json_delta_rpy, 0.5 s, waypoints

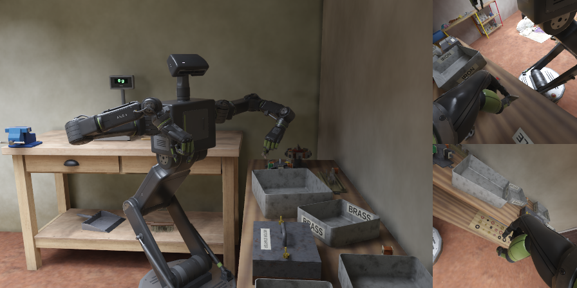R 338 -310 215, -1 0 -100, 87 50 -1, 13, tips 15 27 124, 15 67 126, 7 43 74, -10 40 66, -21 39 60. L 249 353 106, -28 -4 -96, -20 98 2, 0, tips 15 -40 124, 17 -54 125, 6 -46 63, -10 -42 56, -22 -42 51. Base. Camera 1338 -1224 562, -66 72 -21, 74 67 -2

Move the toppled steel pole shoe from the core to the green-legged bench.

{"right": {"rotation": {"roll": 0.0, "pitch": 0.1, "yaw": 0.0}, "thumb": {"thumb_x": 0.2, "thumb_y": -0.1, "thumb_z": 0.0}, "index": {"index_x": 0.4, "index_y": -0.2, "index_z": 0.0}, "middle": {"middle_x": 0.0, "middle_y": 0.0, "middle_z": -0.3}, "ring": {"ring_x": 0.0, "ring_y": -0.1, "ring_z": 0.0}, "little": {"little_x": -0.5, "little_y": -0.1, "little_z": 0.0}}, "left": {"position": {"x": -32.8, "y": 16.2, "z": -40.1}, "rotation": {"roll": -2.7, "pitch": 17.9, "yaw": -12.0}, "thumb": {"thumb_x": 3.3, "thumb_y": -15.0, "thumb_z": -5.9}, "index": {"index_x": 1.8, "index_y": 15.3, "index_z": -6.6}, "middle": {"middle_x": 0.0, "middle_y": 0.4, "middle_z": 0.3}, "ring": {"ring_x": -0.1, "ring_y": -0.6, "ring_z": 0.0}, "little": {"little_x": 0.4, "little_y": 0.0, "little_z": -0.1}}}
